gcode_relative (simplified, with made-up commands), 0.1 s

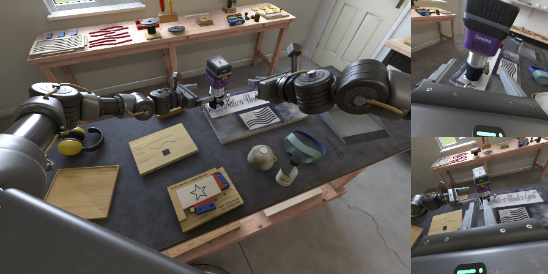R 652 58 326, 64 64 -42, 71 -70 1, 17. L 758 272 155, 84 -47 -26, -49 -87 0, 100. Base. Head 20 50. Camera 123 27 669, 60 22 -77, 34 -94 0

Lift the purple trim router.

T2 G91 G1 X5.2 Y-1.3 Z-1.5
